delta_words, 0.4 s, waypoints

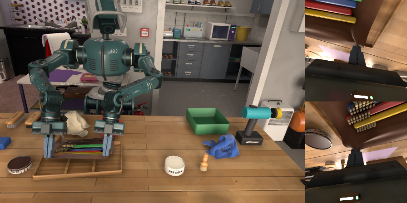R -358 528 618, 3 85 -52, 100 1 6, 2. L -150 529 643, -9 87 -48, 99 11 3, 1. Base. Camera 604, 2 43 90, 100 -6 0

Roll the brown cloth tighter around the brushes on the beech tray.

R left 1 up 25 away 1 tipnear 1 ccw 2 open 1 L up 22 away 2 tipnear 2 tipright 3 close 1 B500500500
